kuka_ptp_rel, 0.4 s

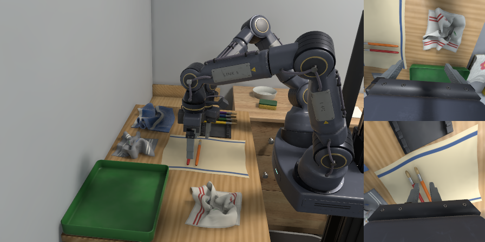R joints -10 43 21 95 -38 60 -23, 465 -44 64, 0 0 -100, -95 30 0, 27. L joints -7 24 -1 88 -21 72 13, 486 224 174, 0 0 -100, 0 100 0, 110. Torso joints 485. Base. Camera 418 1105 706, 10 -88 -46, -99 -13 2

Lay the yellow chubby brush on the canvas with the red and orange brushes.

R: PTP_REL {A1 2.04, A2 -4.95, A3 -3.53, A4 5.03, A5 2.21, A6 -3.01, A7 9.89}
